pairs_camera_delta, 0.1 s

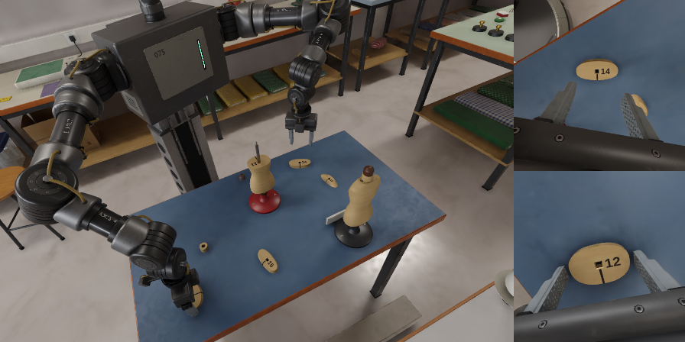R -192 363 794, 11 70 71, -33 -65 69, 91. L 172 -115 1059, 11 70 71, 96 12 -26, 62. Base. Camera 809, -11 -70 -71

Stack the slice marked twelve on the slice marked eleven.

R: position x=+1 y=+0 z=+0 grip=-17 | L: position x=+0 y=+0 z=+0 rotation rx=+0.0 ry=+0.0 rz=+0.0 | base forward=+0 left=+0 turn_left=+0.0
